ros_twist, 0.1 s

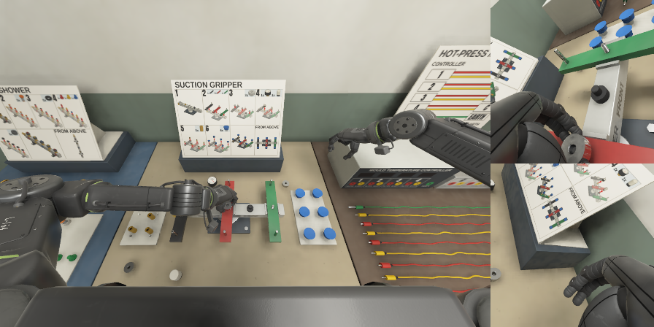R 508 -328 222, 0 0 -100, 77 64 0, 40, tips 13 13 105, 20 65 106, 5 65 105, -9 34 55, -18 33 50. L 355 61 118, -1 1 -100, -71 70 1, 26, tips 13 -22 104, 20 -59 105, 5 -60 105, -8 -34 55, -18 -33 49. Base. Head 0 52. Camera 128 -1 650, 61 0 -79, 0 -100 0

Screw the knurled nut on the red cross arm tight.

right_twist: {linear: {x: 0.000, y: 0.000, z: 0.000}, angular: {x: 0.00, y: 0.00, z: 0.00}}
right_gripper: {position: 0.040}
right_thumb: {thumb_x: 0.000, thumb_y: 0.000, thumb_z: 0.000}
right_index: {index_x: 0.000, index_y: 0.000, index_z: 0.000}
right_middle: {middle_x: 0.000, middle_y: 0.000, middle_z: 0.000}
right_ring: {ring_x: 0.000, ring_y: 0.000, ring_z: 0.000}
right_little: {little_x: 0.000, little_y: 0.000, little_z: 0.000}
left_twist: {linear: {x: 0.000, y: 0.000, z: 0.000}, angular: {x: -0.01, y: -0.02, z: 0.03}}
left_gripper: {position: 0.008}
left_thumb: {thumb_x: 0.003, thumb_y: -0.025, thumb_z: -0.011}
left_index: {index_x: 0.000, index_y: 0.000, index_z: 0.000}
left_middle: {middle_x: 0.002, middle_y: 0.012, middle_z: -0.003}
left_ring: {ring_x: 0.000, ring_y: 0.000, ring_z: 0.000}
left_little: {little_x: 0.010, little_y: 0.005, little_z: -0.012}
cmd_vel: {linear: {x: 0.000, y: 0.000}, angular: {z: 0.00}}
head: {pan: 0.00, tilt: 0.00}
